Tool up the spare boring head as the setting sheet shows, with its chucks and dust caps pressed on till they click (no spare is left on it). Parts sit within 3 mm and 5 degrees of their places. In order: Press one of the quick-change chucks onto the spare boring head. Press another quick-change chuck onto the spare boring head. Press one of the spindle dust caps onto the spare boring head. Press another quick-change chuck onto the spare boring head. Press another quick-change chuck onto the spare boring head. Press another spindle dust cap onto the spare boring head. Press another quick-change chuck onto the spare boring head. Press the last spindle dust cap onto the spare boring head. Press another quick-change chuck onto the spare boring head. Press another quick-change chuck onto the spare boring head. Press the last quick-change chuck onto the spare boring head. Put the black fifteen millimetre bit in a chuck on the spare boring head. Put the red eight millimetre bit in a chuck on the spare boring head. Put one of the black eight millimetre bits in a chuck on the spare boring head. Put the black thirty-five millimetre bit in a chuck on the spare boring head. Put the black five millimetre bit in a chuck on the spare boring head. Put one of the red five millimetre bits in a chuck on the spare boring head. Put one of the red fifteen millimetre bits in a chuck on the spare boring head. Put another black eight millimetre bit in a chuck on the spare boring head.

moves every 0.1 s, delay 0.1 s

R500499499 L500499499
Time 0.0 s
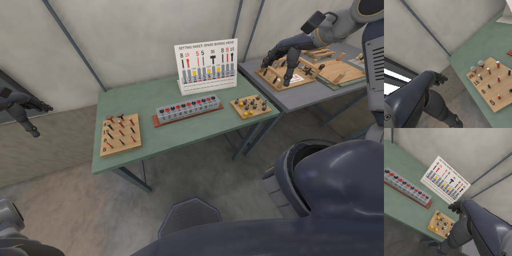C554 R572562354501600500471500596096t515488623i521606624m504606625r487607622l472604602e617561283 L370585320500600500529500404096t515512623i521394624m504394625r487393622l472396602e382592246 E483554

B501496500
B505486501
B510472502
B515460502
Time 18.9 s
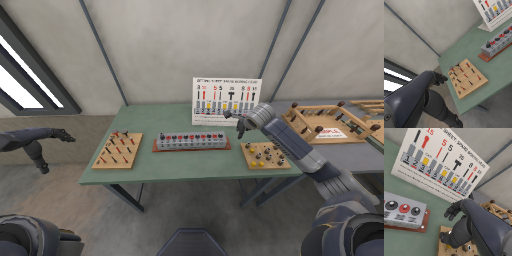C546 R563619357500600500530500595036t515521624i524572625m506572625r490540566l478539560e606594280 L390589308500600500500500400096t515512623i521394624m504394625r487393622l472396602e382598235 E500546

R539515497500504500500e509508475
R525525498e503512479
R513524499
R504517499
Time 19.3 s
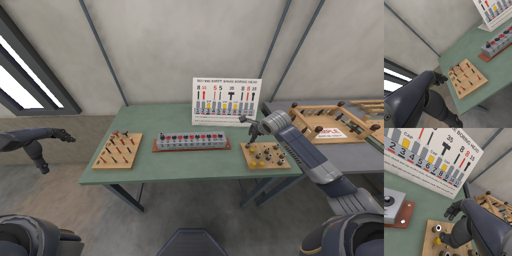C546 R577628356500600500535501594036t515521624i524572625m506572625r490540566l478539560e610598269 L390590308500600500500500400096t515512623i521394624m504394625r487393622l472396602e382598235 E500546

R500509499
hold
hold
hold
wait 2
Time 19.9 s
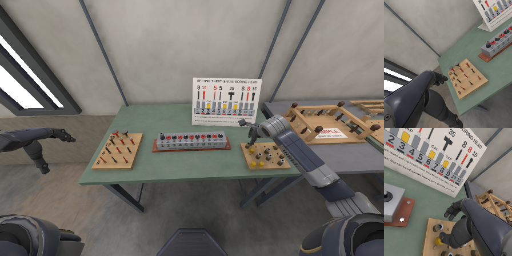C546 R578631356500600500535500594036t515521624i524572625m506572625r490540566l478539560e609601267 L390590308500600500500500400096t515512623i521394624m504394625r487393622l472396602e382598235 E500546

hold
R500500499
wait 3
R500508499t500505500i500496500m500496500
R499516499
R500517499t500505500i500496500m500496500
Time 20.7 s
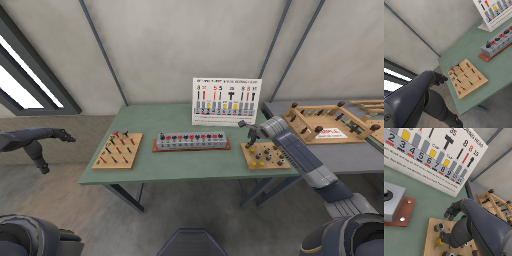C546 R578634356500600500535500594032t515523624i524570625m506570625r490540566l478539560e609602266 L390590308500600500500500400096t515512623i521394624m504394625r487393622l472396602e382598235 E500546

R501514499t500504500i500496500m500496500
R501510498t500504500i500496500m500496500
R500506499t500504500i500496500m500496500
Rt500504500i500496500m500496500
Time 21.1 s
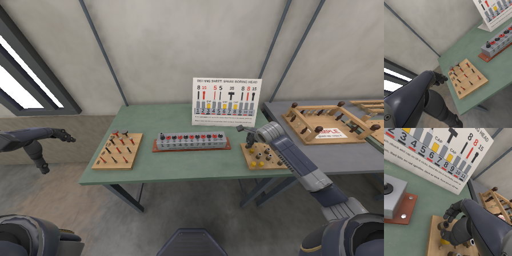C546 R578639356500600500535500594021t515528624i524565625m506565625r490540566l478539560e607605264 L390590308500600500500500400096t515512623i521394624m504394625r487393622l472396602e382598235 E500546

Rt500504500i500496500m500496500
Rt500504500i500496500m500496500
Rt500505500i500495500m500496500
Rt500500499i500495500m500496500
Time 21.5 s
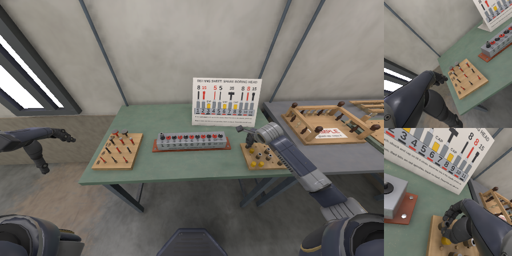C546 R578640356500600500535500594013t515532625i524560625m506560625r490540566l478539560e607605264 L390590308500600500500500400096t515512623i521394624m504394625r487393622l472396602e382598235 E500546

Rt500502499i499500500m501500500
Rt501508498i499499499m500498499l501500499
Rt502514496i499496498m500496497r500500497l501500497
Rt502516496i499493498m499493497
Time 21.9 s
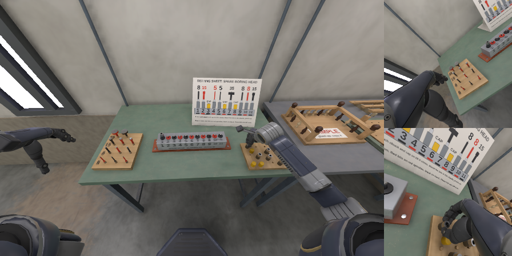C546 R578640356500600500535500594011t515534624i524560625m506560625r490540566l479539559e607605264 L390590308500600500500500400096t515512623i521394624m504394625r487393622l472396602e382598235 E500546

Rt501514496r500500497l501500497
R501498499t501512496i498493497m500493497r500500497l501501497
R501492499e504494503
R500483499r500500497l500500498e506490505
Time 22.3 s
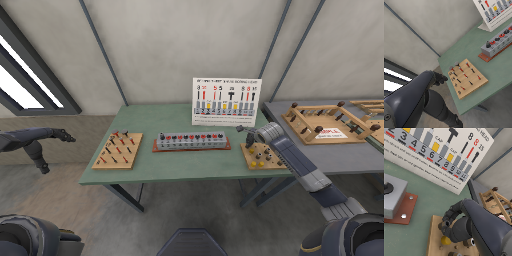C546 R578639356500600500535500594009t515535624i524559625m506559625r490540561l479540555e607605264 L390590308500600500500500400096t515512623i521394624m504394625r487393622l472396602e382598235 E500546

R500472499i499493498r500500497l500500498e506487508
R499463499e506484512
R490456500500498500500e505480519
R479456501500497500500t500513496r500501498l500501499e501478525
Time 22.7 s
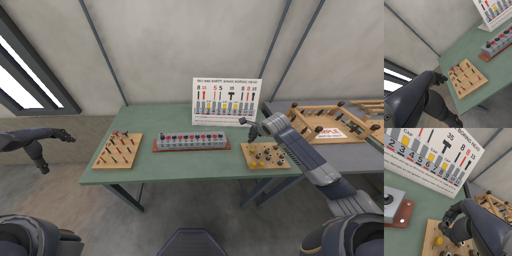C546 R577626356500600500535500594009t516535624i524559625m506559625r491540558l479540553e610599268 L390590308500600500500500400096t515512623i521394624m504394625r487393622l472396602e382598235 E500546

R466468501500496500500e494482529
R454482502500494500500e487489531
R448492502500494500500r499502499l500501499e482493532
R447497502500494500500e478495531
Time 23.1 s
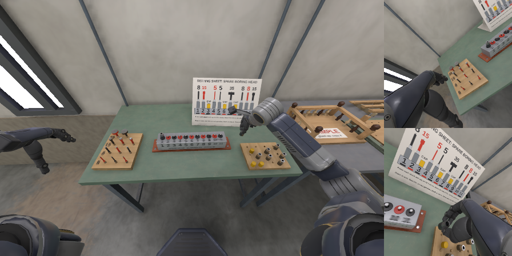C546 R560614358500600500528500596009t515535624i524559625m506559625r491541557l479541552e608592280 L390590308500600500500500400096t515512623i521394624m504394625r487393622l472396602e382598235 E500546

R447500502500494500500e475496530
R448500502500494500500e473495529
R448500502500493500500e471495528
R448499501500493500500e469494526
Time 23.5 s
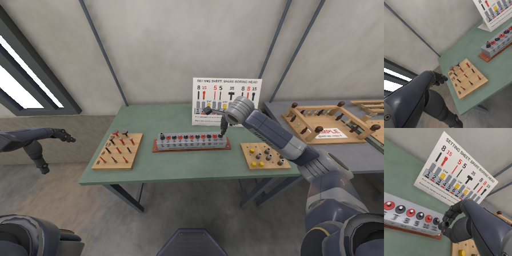C546 R536614359500600500518500598009t515535624i524559625m506559625r490542556l478542551e597590293 L390590308500600500500500400096t515512623i521394624m504394625r487393622l472396602e382598235 E500546

R448499501500494501500e466494524
R448499502500494501500e464493523
R448500502501494500500e463492521
R448500502501494500500e461492518
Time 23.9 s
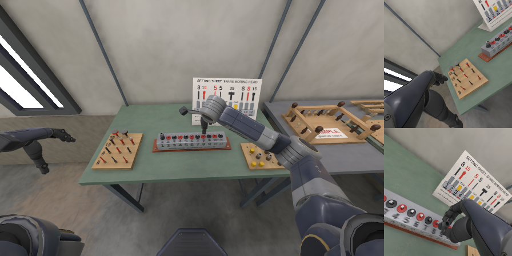C546 R512613360500600499509501600009t515535624i524559625m506559625r490542556l478542551e582586305 L390590308500600500500500400096t515512623i521394624m504394625r487393622l472396602e382598235 E500546

R448499502500494501500e460492515
R448499502500494501500e459493512
R448499502501494500500e457491510
R449499502501495500500e457490507
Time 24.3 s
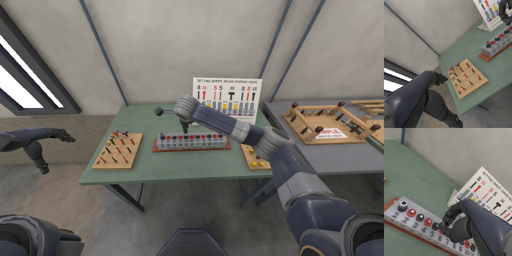C546 R488614362500600499499501600009t515535624i524559625m506559625r490542556l478542551e564583312 L390590308500600500500500400096t515512623i521394624m504394625r487393622l472396602e383598235 E500546

R456500501500497501500
R465501500
R477504500
R487504500
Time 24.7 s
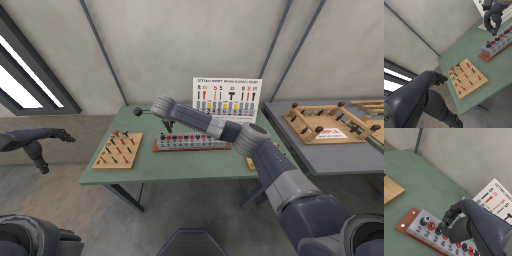C546 R470614362500600499495501600009t515535624i524559625m506559625r490542556l478542551e547579314 L390590308500600500500500400096t515512623i521394624m504394625r487393622l472396602e383598235 E500546

R496502499501500500500
R500500499
hold
hold
R501506499
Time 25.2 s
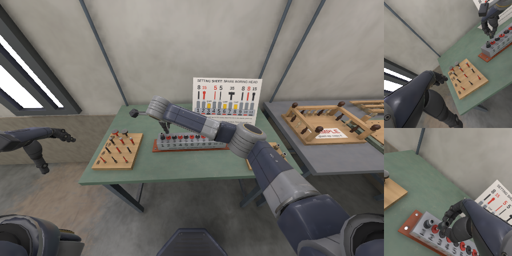C546 R467616363500600500496500600009t515535624i524559625m506559625r490542556l478542551e543579313 L390590308500600500500500400096t515512623i521394624m504394625r487393622l472396602e383598235 E500546

R502512499
R502513499
R501510498
R501508498t499512496i499494498r500501500
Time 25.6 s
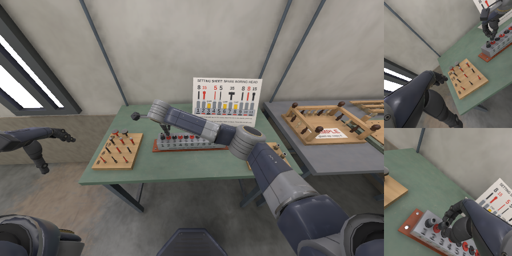C546 R467620363500600500495500600009t515535624i524559625m506559625r490542556l478542551e544582313 L390590308500600500500500400096t515512623i521394624m504394625r487393622l472396602e383598235 E500546

R501507499
R501508499e500500500
R501510499
R501511499
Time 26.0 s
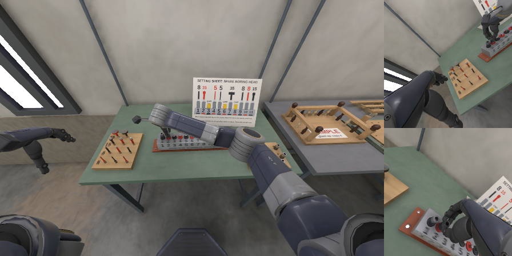C546 R467624363500600500495500600009t514535624i524559625m506559625r490543556l478542551e544583312 L390590308500600500500500400096t515512623i521394624m504394625r487393622l472396602e383598235 E500546

R501510499
R501510498
Rt502513496
R501509498
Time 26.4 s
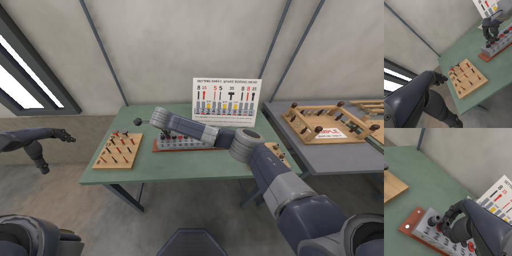C546 R467626364500600501495499600009t514534624i524558625m506559624r490543556l478542551e544584312 L390590309500600500500500400096t515512623i521394624m504394625r487393622l472396602e382598236 E500546

hold
R501508498t501511497i499497499m500496499
R501504499t500504499i500499500m500499500
R500499499t500499500i500501500m500501500
R501493499t500498500i500502500m500502500
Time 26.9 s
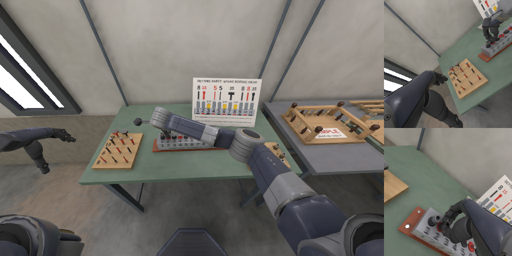C546 R467626364500600501495499600009t514533624i524557625m506558623r490543556l478542551e544584312 L390590309500600500500500400096t515512623i521394624m504394625r487393622l472396602e382598236 E500546

R504486498t500497500i500504500m500504500
R512478495t500497500i500505500m500504500
R523476492t501489499i500512500m500512501r500498503l500500503
R537485488t501491500i500511501r500497504l500499503e534500501
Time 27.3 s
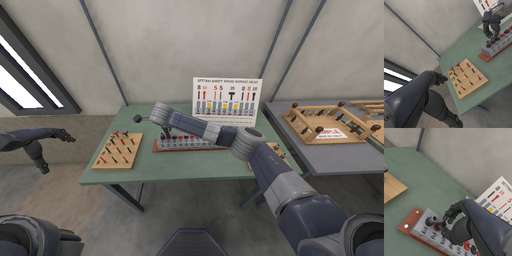C546 R469621362500600500496500600017t513529624i524561625m506562623r490543556l478542551e546583312 L390590308500600500500500400096t515512623i521394624m504394625r487393622l472396602e383598235 E500546

R547495485m500508501r500498506l501498506e544506497
R551500484i500503500m500503501e546511492
R551501483l500500503e546513487
R551501483t501500500i500501500r500500502l500500502e545512484
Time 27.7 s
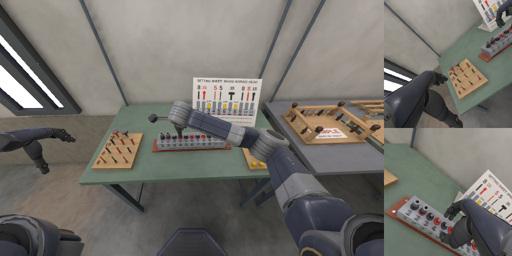C546 R488617357500600501496499600037t514521624i524572625m506573625r490540562l479540557e564585311 L390590308500600500500500400096t515512623i521394624m504394625r487393622l472396602e382598235 E500546

R550501483r500500502e544511480
R551502483r500500502e543511476
R551502483r500500502l500499501e543510472
R551501484e541509469
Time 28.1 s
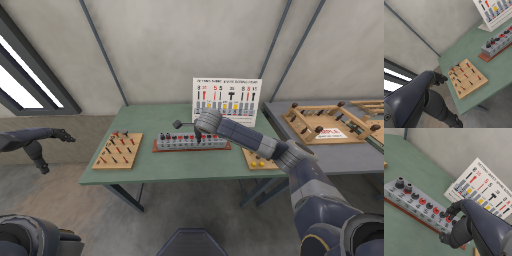C546 R510618350500600501496499600037t515521624i524573625m506573625r490540565l479540559e584591302 L390590308500600500500500400096t515512623i521394624m504394625r487393622l472396602e383598235 E500546

R551501484e538508465
R550501484e536508461
R550501484e533507457
R550501483500500500500e530506452
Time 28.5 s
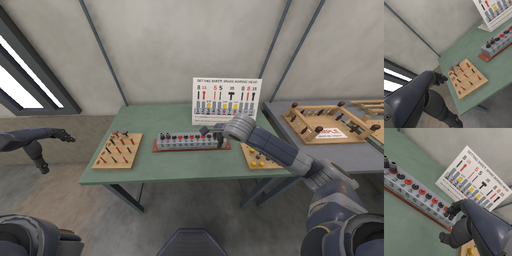C546 R533618343500600500496500600037t515521624i524573625m506573625r490540566l478539559e602595286 L390590308500600500500500400096t515512623i521394624m504394625r487393622l472396602e382598235 E500546

R550501483e526506449
R551501484e521505448
R551502484e516504448
R550504484e511504448
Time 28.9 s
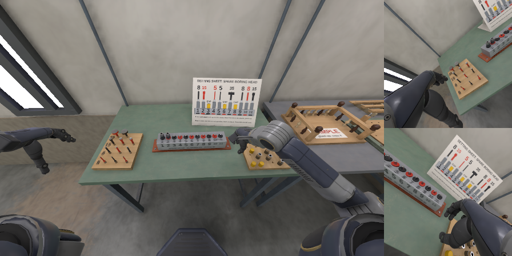C546 R555619336500600501495499600037t515521624i524573625m506573625r490540566l478539559e613598263 L390590308500600500500500400096t515512623i521394624m504394625r487393622l472396602e382598235 E500546

R547508485e504505450
R534518489e497509459
R520527493e492513471
R510525497e492512482
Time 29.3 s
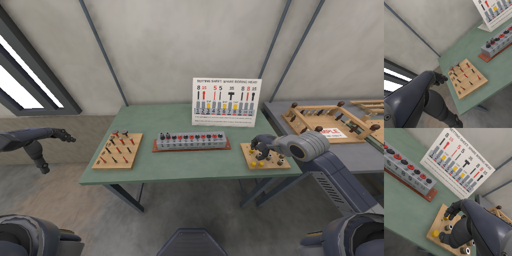C546 R574624330500600500495500600037t515521624i524573625m506573625r490540566l478539559e615601241 L390590309500600500500500400096t515512623i521394624m504394625r487393622l472396602e382598236 E500546

R503518499e494508491
R500509499e497504496
Re500501499
R500500499
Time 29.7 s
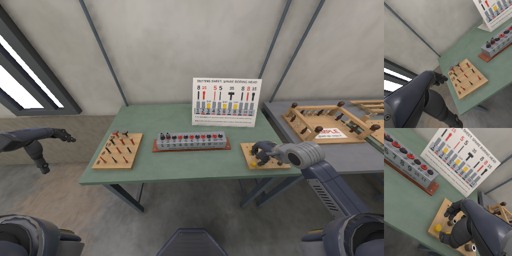C546 R577632329500600500495500600037t515521624i524573625m506573625r490540566l478539559e612604236 L390590309500600500500500400096t515512623i521394624m504394625r487393622l472396602e382598235 E500546

hold
R500501499t500504500i500496500m500496500
R500510498t500505500i500495500m500495500
R500519497t500505500i500495500m500495500
R500520498t500504500i500495500m500495500
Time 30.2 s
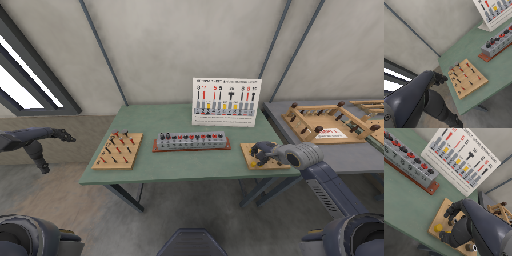C546 R577634329500600500495500600031t515524624i524570625m506570625r490540566l478539559e611605235 L390590309500600500500500400096t515512623i521394624m504394625r487393622l472396602e382598235 E500546

R500516499t500504500i500495500m500495500
R501510499t500504500i500495500m500495500
R500505499t500504500i500494500m500495500
R500503499t500504500i500494500m500495500
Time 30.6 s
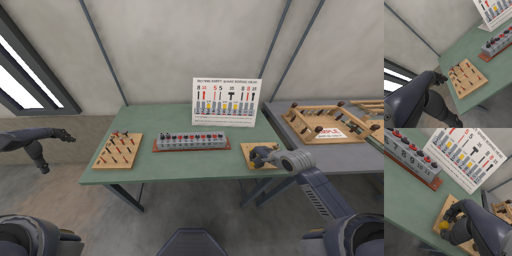C546 R577641329500600500495500600020t515528624i524564626m506564625r490540566l478539559e609608232 L390590309500600500500500400096t515512623i521394624m504394625r487393622l472396602e382598236 E500546

Rt500504500i500494500m500495500
Rt500503499i499498499m500499499
Rt501511497i499495498m500496498r500500498l501501498
Rt501518494i498492497m500492496r500500497
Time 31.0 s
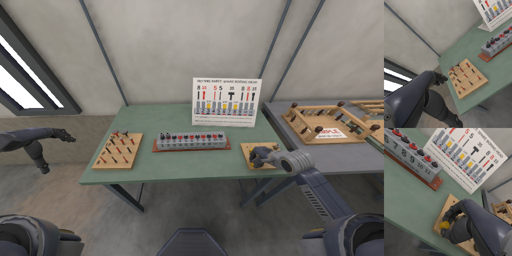C546 R576642329500600500495500600015t515530625i524560626m506561625r490540566l478539559e608609232 L390590309500600500500500400096t515512623i521394624m504394625r487393622l472396602e382598236 E500546

Rr500500497l501501497
Rt501513496i499494498m500494497r500500497
Rt501512496r500500497l500500498
Rr500500497l500500498
Rr500500497l500500498
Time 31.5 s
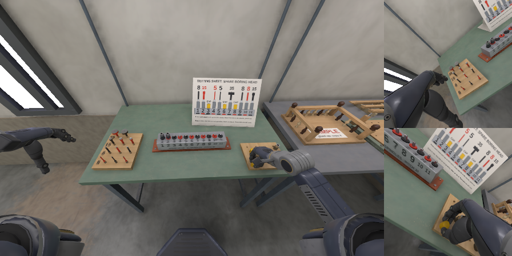C546 R576642329500600500495500600013t516532624i524559625m507561625r490540561l479540555e608609232 L390590309500600500500500400096t515512623i521394624m504394625r487393622l472396602e382598236 E500546

R501498499
R500492499r500501497l500501498
R500484499
R500473499
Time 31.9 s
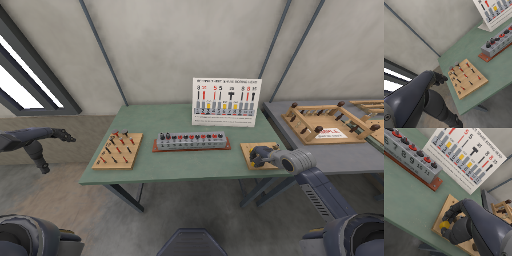C546 R576640328500600500496500600013t515532624i524559625m507561625r490541558l478541553e609608233 L390590309500600500500500400096t515512623i521394624m504394625r487393622l472396602e382598236 E500546

R499463499r500501499l500501498e514484514
R492458502e517480524
R482457505e515479535
R469468510t501514495i498493497m499493497r499501499e508483545
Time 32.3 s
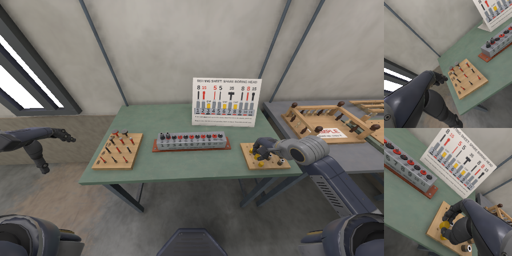C546 R574623329500600500496500600013t515532624i524559625m507561625r490542557l478542551e614602239 L390590309500600500500500400096t515512623i521394624m504394625r487393622l472396602e382598236 E500546

R459482514t502516495i498492497m499492497e500488552
R453492516t501514495i498493497m499493497r500501499e492492555
R451497516t501512497i499494498m500494498e486494554
R451500515e480494552
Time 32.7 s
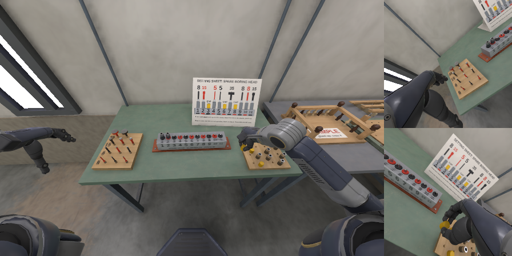C546 R555616336500600500496500600013t516532624i524559625m506561625r490543556l478542551e615596262 L390590309500600500500500400096t515512623i521394624m504394625r487393622l472396602e382598235 E500546

R451500515e476494550
R451500515e471494548
R451500516e467494544
R452499516e464493540
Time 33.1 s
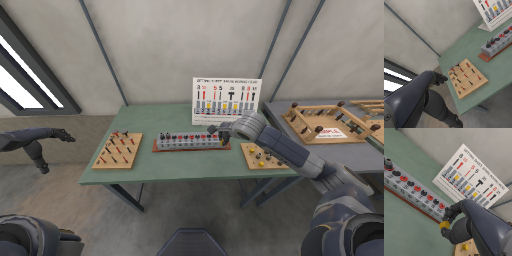C546 R533616343500600500496500600013t516532624i524559625m506561625r490543556l478542551e604593284 L390589308500600500500500400096t515512623i521394624m504394625r487393622l472396602e382598235 E500546

R452499516e462492536
R452500515t501514496i498493498m500493497e460492532
R452500515t501516494i498492497m499492496e458491528
R452499515t502518494i498491497m499491496e457491524
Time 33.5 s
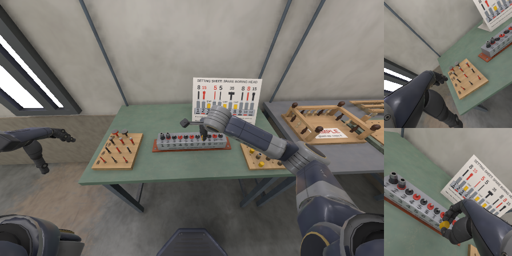C546 R511616351500600500496500600013t516532624i524559625m506561625r490543556l478542551e587589301 L390590308500600500500500400096t515512623i521394624m504394625r487393622l472396602e382598235 E500546

R452499516e456489521
R452500516
R454500515
R460501513
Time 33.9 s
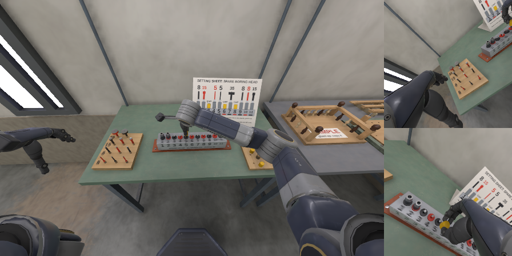C546 R489616358500600500496500600012t516533624i524559625m505560625r490543556l478542551e567584311 L390590308500600500500500400096t515512623i521394624m504394625r487393622l472396602e383598235 E500546

R468502511
R479503507
R489504504e488497501
R496502501t500514495i499492497m500493497e495497501
